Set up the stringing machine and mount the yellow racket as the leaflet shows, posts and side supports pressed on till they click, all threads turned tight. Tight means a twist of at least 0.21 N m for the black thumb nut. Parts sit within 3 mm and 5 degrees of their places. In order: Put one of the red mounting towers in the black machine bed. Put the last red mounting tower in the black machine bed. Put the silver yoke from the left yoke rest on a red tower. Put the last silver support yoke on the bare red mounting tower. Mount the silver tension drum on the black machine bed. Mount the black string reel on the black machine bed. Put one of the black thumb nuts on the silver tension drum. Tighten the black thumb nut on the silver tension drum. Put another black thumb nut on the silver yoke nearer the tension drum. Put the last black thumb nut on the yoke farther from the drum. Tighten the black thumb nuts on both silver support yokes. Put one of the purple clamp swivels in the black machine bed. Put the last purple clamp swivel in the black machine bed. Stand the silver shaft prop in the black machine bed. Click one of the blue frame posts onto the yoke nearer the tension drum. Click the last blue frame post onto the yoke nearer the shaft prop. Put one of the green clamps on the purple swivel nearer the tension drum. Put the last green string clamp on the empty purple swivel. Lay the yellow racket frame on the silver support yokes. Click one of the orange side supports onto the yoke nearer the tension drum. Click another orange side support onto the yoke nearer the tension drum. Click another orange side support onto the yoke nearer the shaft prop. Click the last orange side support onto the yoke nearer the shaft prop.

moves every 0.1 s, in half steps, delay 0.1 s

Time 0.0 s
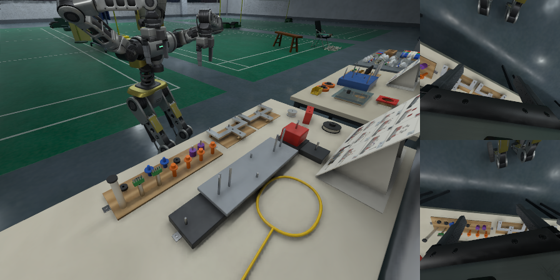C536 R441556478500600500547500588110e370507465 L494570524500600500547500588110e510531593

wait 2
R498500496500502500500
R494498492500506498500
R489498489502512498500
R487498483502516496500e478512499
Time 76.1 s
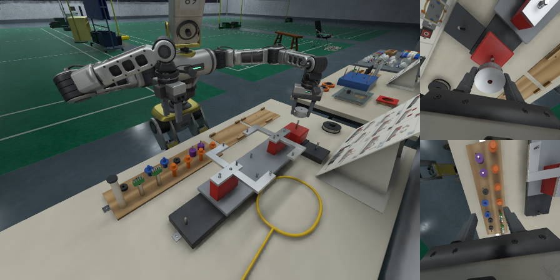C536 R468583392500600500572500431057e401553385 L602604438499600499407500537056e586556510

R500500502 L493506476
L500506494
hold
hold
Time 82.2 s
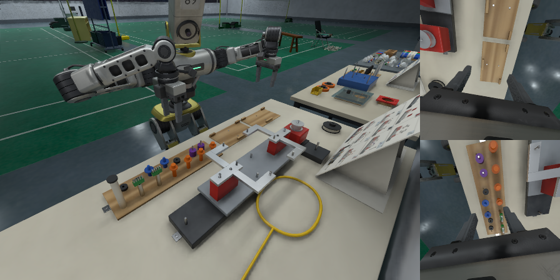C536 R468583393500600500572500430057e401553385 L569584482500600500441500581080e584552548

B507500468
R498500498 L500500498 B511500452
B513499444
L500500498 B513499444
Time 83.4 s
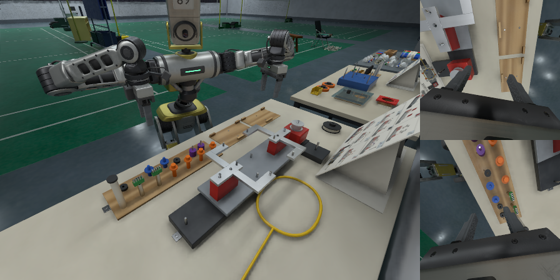C536 R447583388500600500553500415057e380553397 L566584451500600500462500592080e597552512

L561522511502500496500
L583530516502500496500
L595534519504500494500
L601536519504500492500
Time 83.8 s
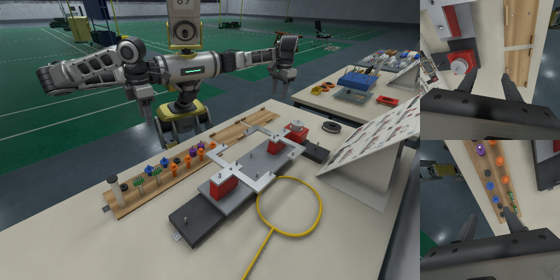C536 R447583388500600500553500415057e380553397 L580589453503600501462500592054e597556517

L603536519502500492500
L603536519502500492500
L603536519504500492500
L603536519504500492500
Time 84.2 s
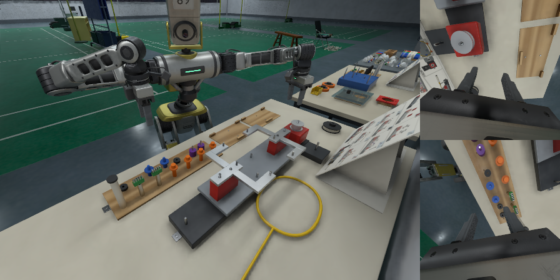C536 R447583388500600500553500415057e380553397 L606598458509600504462500592054e596561525

L603536519502500492500
L603534519502500492500
L603534517504500492500
L603536515504500492500e501498484
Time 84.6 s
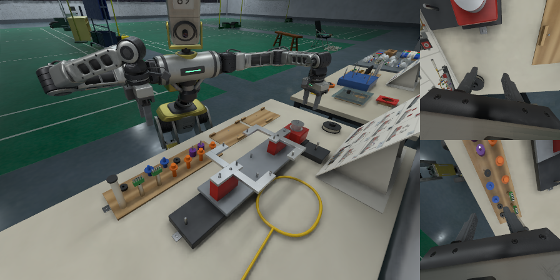C536 R447583388500600500553500415057e380553397 L626605461513599506462500592054e596562526

L603536517502500492500e505496478
L603534517501500490500
L603536517501500490500
L601536515502500492500
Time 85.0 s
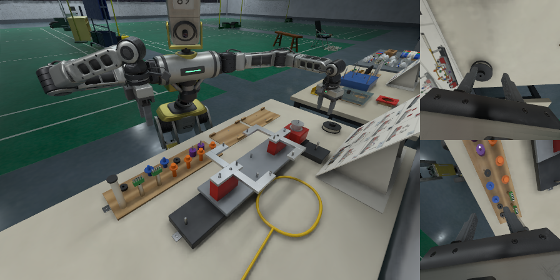C536 R447583388500600500553500415057e380553397 L652614466519598508461500592054e597562518

L595538515502500492500
L571542510502500492500
L542542504
L520526499
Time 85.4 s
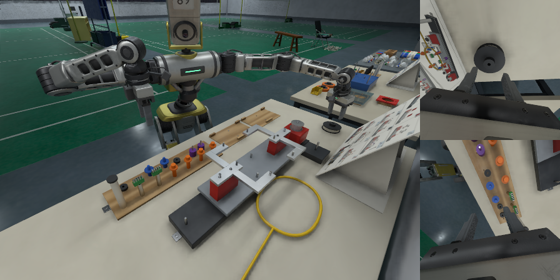C536 R447583388500600500553500415057e380553397 L667623469523597510461500592054e598565508

hold
L500498498500500498500
hold
hold
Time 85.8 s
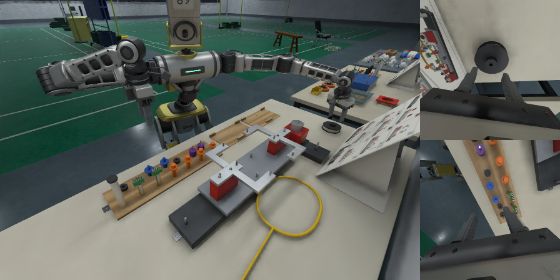C536 R447583388500600500553500415057e380553397 L668624469524597510461500592054e598565507

L500526498
L500550498
L500550500
L500536500
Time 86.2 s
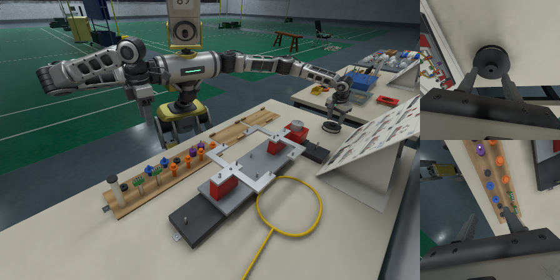C536 R447583388500600500553500415057e380553397 L668631468524597510461500592054e598567506

L500520500
hold
hold
hold
L500500500500500500460
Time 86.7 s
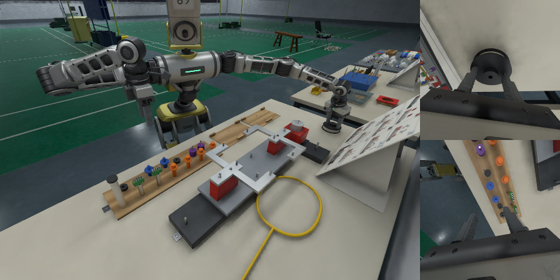C536 R447583388500600500553500415057e380553397 L668635468524597510461500592054e598569505

L500500500500500500460
L500500500500500500464
hold
L500498500
hold
L494486494
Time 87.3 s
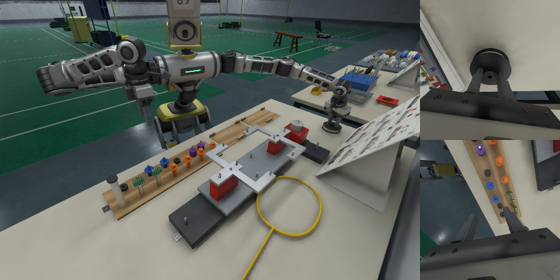C536 R447583388500600500553500415057e380553397 L668635468524597510461500592031e598569505

L485470485
L472462467500496500500
L453464446500494500500
L440468433500494500500
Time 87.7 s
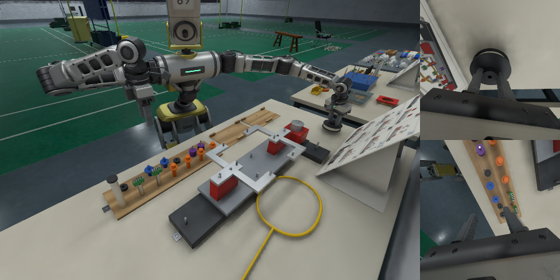C536 R447583388500600500553500415057e380553397 L663628463524597510459500591031e598566506

L438472429500494500500
Re500500500 L436474427500494500500e498484470
L436474425500494500500
L436472427500492500500
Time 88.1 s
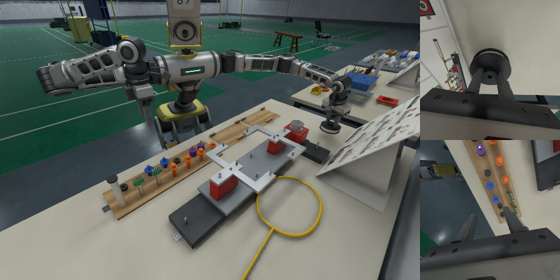C536 R447583388500600500553500415057e380553397 L651623449524597511456500590031e598564503

L436474427500492502500
L436474427500494502500
L436474427500494500500
L436474427500494500500
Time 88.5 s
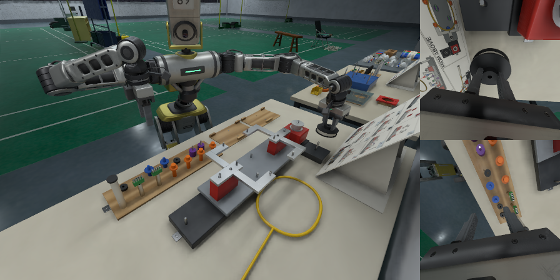C536 R447583388500600500553500415057e380553397 L637617433522597513451500587031e597562493

L436476427500494500500
L445486437500494500500
L460502454
L477510473498498500500
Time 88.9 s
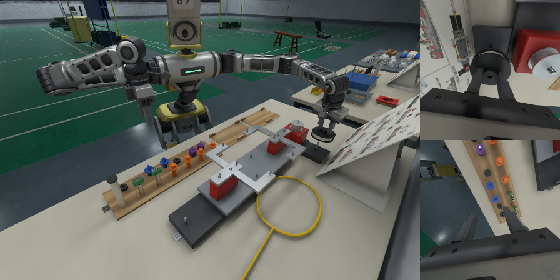C536 R447583388500600500553500415057e380553397 L623612418522597514447500585031e593560480

L491510488
L498506498500500500500
hold
hold
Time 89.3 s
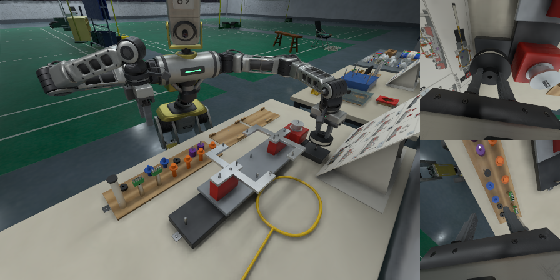C536 R447583388500600500553500415057e380553397 L620614414522597514446500584031e592561477

hold
L500502500
L500506500
L500508500502500500500
L500510502
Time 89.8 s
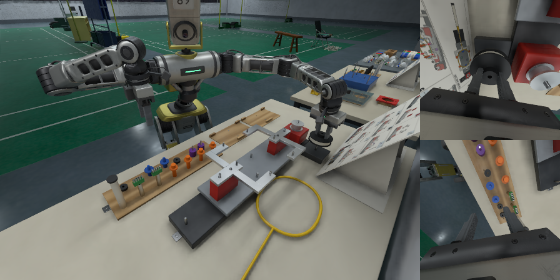C536 R447583388500600500553500415057e380553397 L620615414522597514446500584031e592561477

L500510500
L500510500
L500510500
L500510500
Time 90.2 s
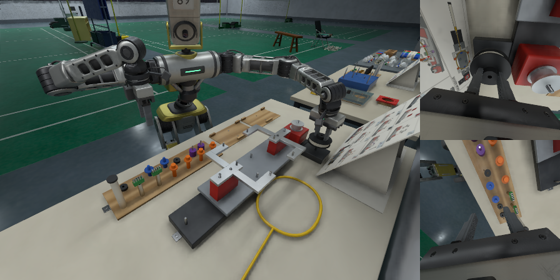C536 R447583388500600500553500415057e380553397 L620618414522596515446499584031e592562476

L500510500
L500510500
L500510500
L500510500
